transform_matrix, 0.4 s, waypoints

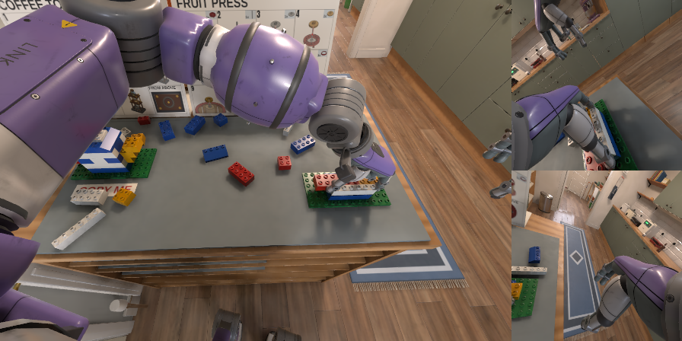R 449 -327 161, 1 0 -100, 96 -30 1, 73, tips 15 3 124, 24 91 126, 7 91 125, -10 40 66. L 427 -135 57, 1 0 -100, -30 95 0, 65, tips 15 8 124, 15 -98 126, 6 -45 62, -10 -43 56. Base. Head 15 55. Camera 158 19 435, 55 15 -82, 26 -96 0
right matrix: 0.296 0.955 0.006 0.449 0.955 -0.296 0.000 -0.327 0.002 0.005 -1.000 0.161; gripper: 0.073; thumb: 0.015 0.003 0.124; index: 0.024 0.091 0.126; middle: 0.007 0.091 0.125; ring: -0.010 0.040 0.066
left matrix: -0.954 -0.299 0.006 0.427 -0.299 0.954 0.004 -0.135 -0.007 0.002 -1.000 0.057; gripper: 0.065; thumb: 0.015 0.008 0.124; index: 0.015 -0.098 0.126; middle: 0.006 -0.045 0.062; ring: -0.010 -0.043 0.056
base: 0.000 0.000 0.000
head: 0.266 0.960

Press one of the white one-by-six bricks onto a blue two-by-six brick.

right matrix: 0.296 0.955 0.005 0.449 0.955 -0.296 0.000 -0.327 0.002 0.005 -1.000 0.161
left matrix: -0.954 -0.299 0.005 0.427 -0.299 0.954 0.006 -0.134 -0.007 0.004 -1.000 0.041; gripper: 0.049; thumb: 0.016 -0.038 0.125; index: 0.018 -0.054 0.125; ring: -0.010 -0.044 0.056
